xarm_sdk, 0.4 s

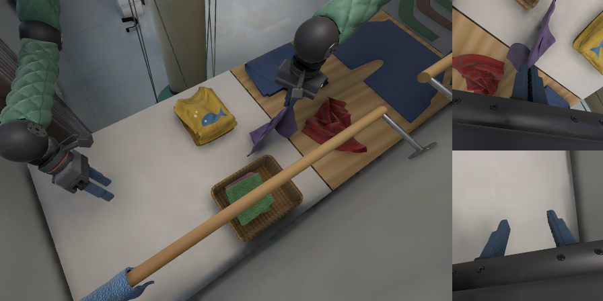R 858 -118 191, 27 52 -81, 73 43 53, 59. L 635 392 266, 3 4 -100, -57 -82 -5, 3. Base. Camera 1031 163 798, -42 6 -91, 4 100 5
right.set_servo_cartesian([858.4, -117.6, 191.5, 146.6, -15.3, 130.6])
right.set_gripper_position(457)
left.set_servo_cartesian([635.4, 392.2, 266.0, -177.2, -0.1, -34.8])
left.set_gripper_position(26)
base.move(0.0, 0.0, 0.0)

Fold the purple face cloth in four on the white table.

right.set_servo_cartesian([858.1, -117.6, 191.5, 146.6, -15.3, 130.6])
left.set_servo_cartesian([639.2, 370.3, 324.4, -175.5, 0.0, -40.3])
left.set_gripper_position(18)
